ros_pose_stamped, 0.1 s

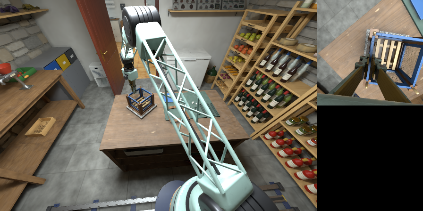R 919 384 1024, 0 -1 -100, -70 -71 0, 6. Base. Head -5 47. Camera 60 204 1707, 68 -5 -73, -8 -100 0
pose: {position: {x: 0.9187, y: 0.3839, z: 1.0237}, orientation: {x: 0.925, y: -0.380, z: 0.002, w: 0.002}}
gripper: {position: 0.0060}
base: {forward: 0.0000, left: 0.0000, turn_left: 0.000}
head: {pan: -0.080, tilt: 0.816}

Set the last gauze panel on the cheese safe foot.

pose: {position: {x: 0.9186, y: 0.3840, z: 1.0237}, orientation: {x: 0.925, y: -0.380, z: 0.001, w: 0.002}}
gripper: {position: 0.0163}
base: {forward: 0.0000, left: 0.0001, turn_left: 0.000}
head: {pan: -0.082, tilt: 0.816}
